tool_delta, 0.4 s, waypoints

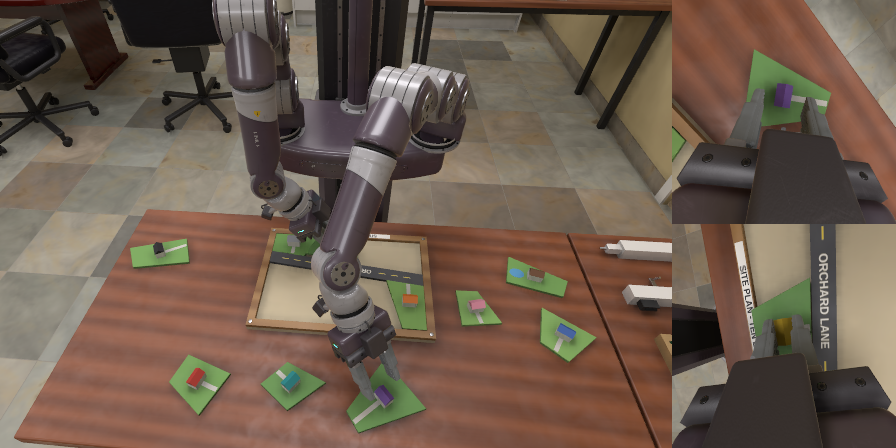R -10 672 590, 55 83 3, -8 10 -99, 20. L 69 672 272, 32 84 -44, -81 0 -59, 45. Base. Camera 725, 0 73 69, 100 1 0

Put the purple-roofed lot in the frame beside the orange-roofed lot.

R495501506500500499480 L500499528500501500460 B500500500
